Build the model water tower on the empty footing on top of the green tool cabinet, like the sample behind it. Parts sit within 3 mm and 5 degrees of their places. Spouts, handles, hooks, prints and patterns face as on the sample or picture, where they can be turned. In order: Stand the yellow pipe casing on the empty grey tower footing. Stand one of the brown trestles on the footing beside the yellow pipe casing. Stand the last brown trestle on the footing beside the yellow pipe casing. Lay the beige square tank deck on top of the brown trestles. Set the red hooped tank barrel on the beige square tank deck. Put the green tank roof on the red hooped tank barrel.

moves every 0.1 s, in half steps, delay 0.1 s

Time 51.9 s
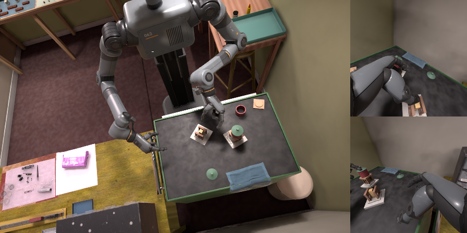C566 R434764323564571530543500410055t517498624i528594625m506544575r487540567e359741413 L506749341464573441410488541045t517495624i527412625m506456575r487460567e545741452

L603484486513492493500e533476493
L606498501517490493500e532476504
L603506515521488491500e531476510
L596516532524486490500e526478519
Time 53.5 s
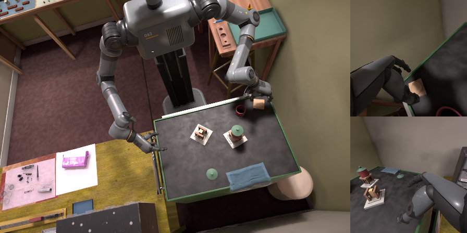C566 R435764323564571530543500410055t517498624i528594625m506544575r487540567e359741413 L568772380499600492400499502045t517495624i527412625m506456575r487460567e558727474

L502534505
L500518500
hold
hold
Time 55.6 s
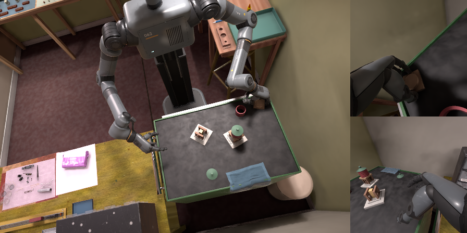C566 R434764323564571530543500410055t517498624i528594625m506544575r487540567e359741413 L570787382500600495400500501034t517488624i527419625m506456570r487460562e555729475

Lt501490499i499511498m500500497r500500497
Lm500500497
Lm500500497r500499497
hold
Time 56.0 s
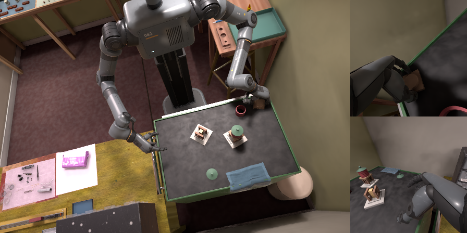C566 R434764323564571530543500410055t517498624i528594625m506544575r487540567e359741413 L570787382500600495400500501034t516488623i527420625m506456566r487460559e555729475

Li499511499m500499498
hold
Lt502490499r500498499
L498496499
L498480499
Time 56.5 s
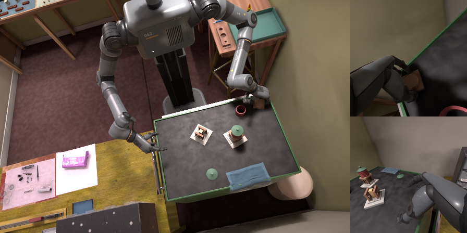C566 R434764323564571530543500410055t517498624i528594625m506544575r487540567e359741413 L570787382500600495400500501034t516488623i527419625m506455564r487458557e555729475

L499456497e512486500
L499430493500502500500e518480496
L496410482500508500500e520482488
L488404464500514500500e522486473
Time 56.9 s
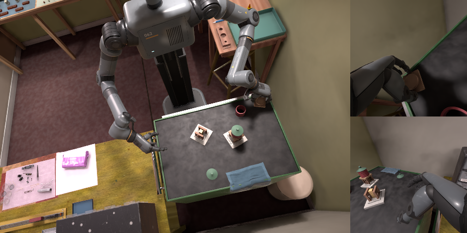C566 R435764323564571530543500410055t517498624i528594625m506544575r487540567e359741413 L569776381499600495400499502034t516488623i527420625m506455564r486457556e557727475

L480408448500522500500e522488455
L472420435500528500500e521488445
L468432425502534501500
L463442425500536500500
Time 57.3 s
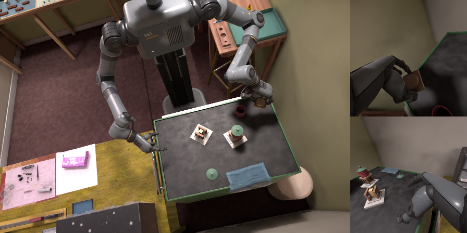C566 R434764323564571530543500410055t517498624i528594625m506544575r487540567e359741413 L564758369499600495402500520034t516488623i527420625m506455564r486457556e562724467

L461452429500538500500
L459458432499538502500
L457466438499538502500
L456472442499538502500
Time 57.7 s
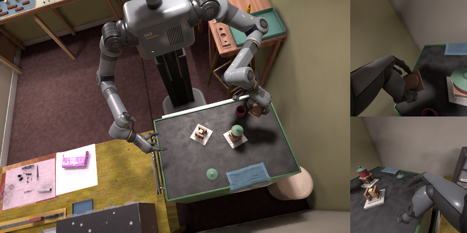C566 R434764323564571530543500410055t517498624i528594625m506544575r487540567e359741413 L556748354497600496411499546034t516488623i527420625m506455564r486457556e564722453

L455474446499538502500
L453476452498538499500
L451480457498538499500e502488467
L449484461499538502500e501488469
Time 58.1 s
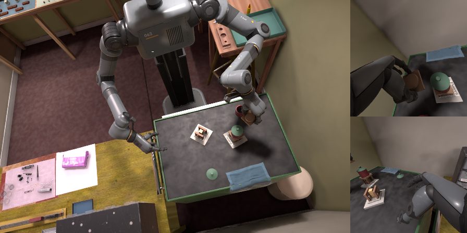C566 R435764323564571530543500410055t517498624i528594625m506544575r487540567e359741413 L546743343497600497428500569034t516488623i527420625m506455564r486457556e564720444

L447486464499536502500
L447488469499536502500
L445492475499538502500t503490500m500500499
L443494480500538500500
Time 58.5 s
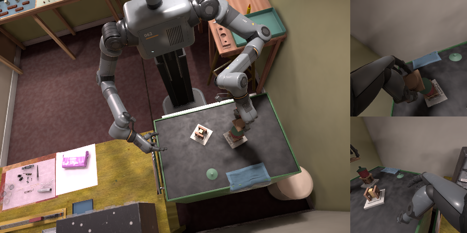C566 R434764323564571530543500410055t517498624i528594625m506544575r487540567e359741413 L533740335495600498453499588034t517488623i527420625m506455564r486457556e564718436

L441496484498538499500
L439498487497538501500
L439500492499538502500
L437504498500538500500
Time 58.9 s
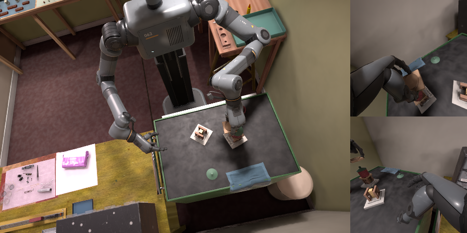C566 R434764323564571530543500410055t517498624i528594625m506544575r487540567e359741413 L522739333495600499476500597035t518488624i527420625m506455563r486457556e563718433

L436508501500536500500
L433512507499538502500
L431516510499538502500
L430524516500536500500
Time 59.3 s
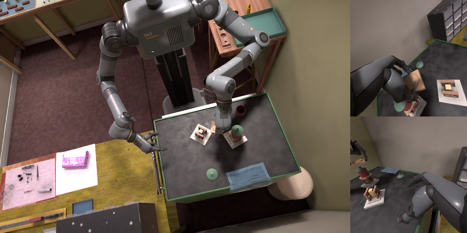C566 R434764323564571530543500410055t517498624i528594625m506544575r487540567e359741413 L508741333495600500504500600035t518488624i527420625m506455563r486457556e561719430

L428534520500536500500t501489499
L431552522499536502500
L437570523501532503500
L459574516502520501500e491518509
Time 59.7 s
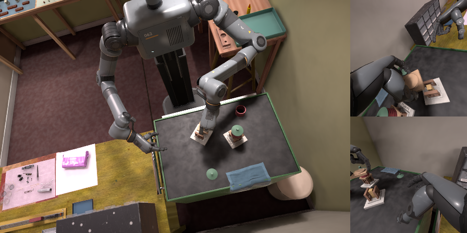C566 R434764323564571530543500410055t517498624i528594625m506544575r487540567e359741413 L493751337495600501530500595034t517488624i527420625m506455563r486457556e558722429

L479568509500510500500
L493550505
L498536504
L501524503
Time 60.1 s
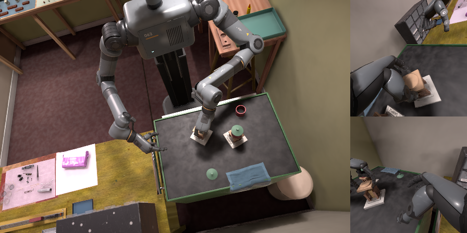C566 R434764323564571530543500410055t517498624i528594625m506544575r487540567e359741413 L488764339495600502537500593034t517488624i527420625m506455563r486457556e556726431

L500516500
L500510500
L500506500
hold
